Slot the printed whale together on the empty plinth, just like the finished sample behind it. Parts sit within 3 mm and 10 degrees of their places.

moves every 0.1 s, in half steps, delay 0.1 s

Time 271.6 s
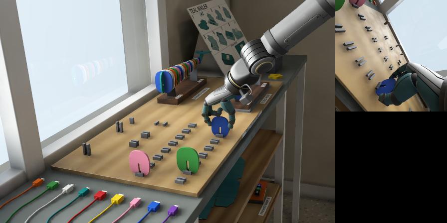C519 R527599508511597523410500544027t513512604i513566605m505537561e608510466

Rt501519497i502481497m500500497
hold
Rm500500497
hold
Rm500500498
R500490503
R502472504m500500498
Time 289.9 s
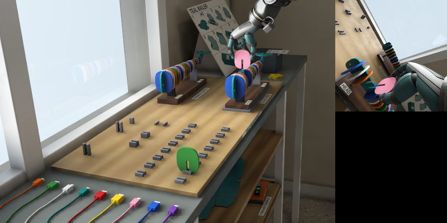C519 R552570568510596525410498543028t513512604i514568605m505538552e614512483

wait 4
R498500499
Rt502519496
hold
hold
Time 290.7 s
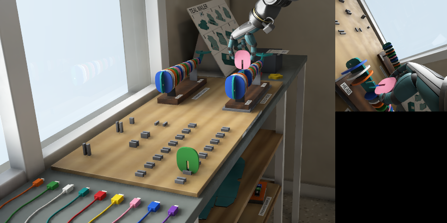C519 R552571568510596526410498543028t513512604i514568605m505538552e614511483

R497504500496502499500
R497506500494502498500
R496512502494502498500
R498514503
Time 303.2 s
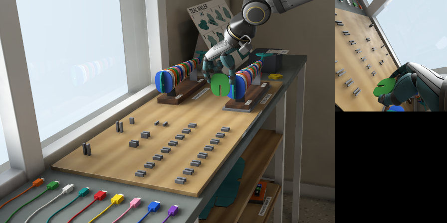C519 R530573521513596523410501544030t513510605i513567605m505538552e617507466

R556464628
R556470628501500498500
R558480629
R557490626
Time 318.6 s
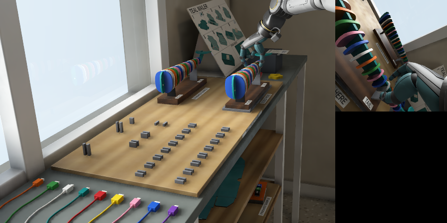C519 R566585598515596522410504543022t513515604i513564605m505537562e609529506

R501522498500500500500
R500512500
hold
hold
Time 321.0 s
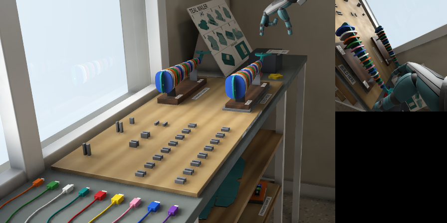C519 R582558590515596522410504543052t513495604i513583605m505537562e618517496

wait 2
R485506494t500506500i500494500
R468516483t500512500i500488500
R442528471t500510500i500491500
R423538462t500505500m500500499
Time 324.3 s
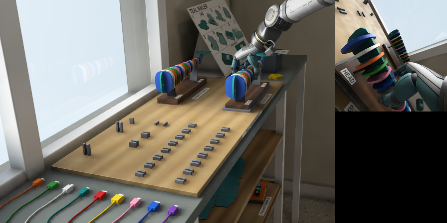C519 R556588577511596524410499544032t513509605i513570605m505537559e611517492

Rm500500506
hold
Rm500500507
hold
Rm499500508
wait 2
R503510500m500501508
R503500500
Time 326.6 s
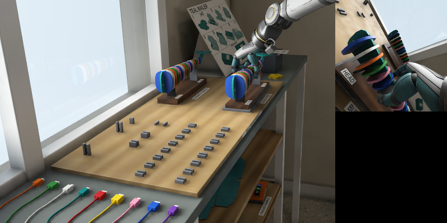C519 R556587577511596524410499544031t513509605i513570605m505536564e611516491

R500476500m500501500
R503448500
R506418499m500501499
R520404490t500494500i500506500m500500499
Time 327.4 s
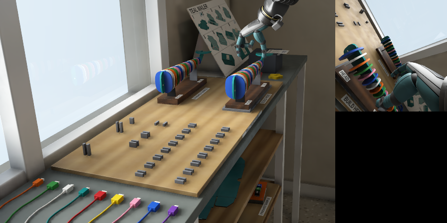C519 R561569574511596524410499544046t513500605i513580606m505536563e616512485

R552448474
R536466482
R519482492
R510490497
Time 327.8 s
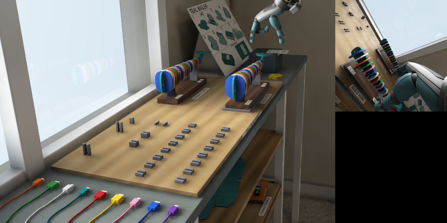C519 R571559569511596524410499544051t513496605i513583605m505536563e621508478

hold
hold
hold
hold
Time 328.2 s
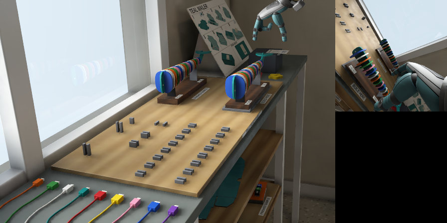C519 R572558569511596524410500544051t513496605i513583605m505536563e622508477

hold
hold
hold
hold
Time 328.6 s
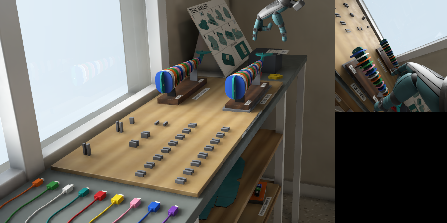C519 R572558569511596524410500544051t513496605i513583605m505536563e622508477

hold
hold
hold
hold
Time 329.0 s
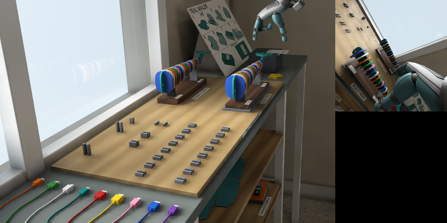C519 R572558569511596524410500544051t513496605i513583605m505536563e622508477

done
